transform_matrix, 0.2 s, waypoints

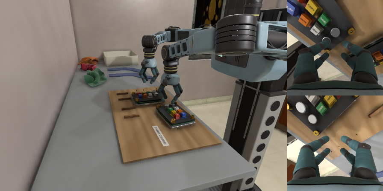R 405 -281 94, -1 0 -100, 76 -65 0, 27, tips 18 -21 131, 19 21 131, -19 22 131, -19 -21 131. L 375 -46 71, -4 -3 -100, 76 -64 -2, 30, tips 18 25 131, 19 -21 130, -19 -24 131, -19 24 131. Base. Camera 693 629 403, -25 -89 -39, -96 27 0
right matrix: 0.652 0.758 -0.006 0.405 0.758 -0.652 -0.003 -0.281 -0.006 -0.002 -1.000 0.094; gripper: 0.027; thumb: 0.018 -0.021 0.131; index: 0.019 0.021 0.131; middle: -0.019 0.022 0.131; ring: -0.019 -0.021 0.131
left matrix: 0.643 0.764 -0.043 0.375 0.764 -0.645 -0.025 -0.046 -0.047 -0.016 -0.999 0.071; gripper: 0.030; thumb: 0.018 0.025 0.131; index: 0.019 -0.021 0.130; middle: -0.019 -0.024 0.131; ring: -0.019 0.024 0.131
base: 0.000 0.000 0.000

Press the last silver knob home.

right matrix: 0.652 0.758 -0.007 0.407 0.758 -0.652 -0.003 -0.284 -0.007 -0.003 -1.000 0.119; gripper: 0.063; thumb: 0.018 -0.040 0.131; index: 0.019 0.040 0.131; middle: -0.019 0.040 0.131; ring: -0.019 -0.040 0.131
left matrix: 0.644 0.763 -0.044 0.377 0.762 -0.646 -0.051 -0.047 -0.067 -0.001 -0.998 0.083; gripper: 0.074; thumb: 0.018 0.040 0.131; index: 0.019 -0.052 0.132; middle: -0.019 -0.040 0.131; ring: -0.019 0.040 0.131
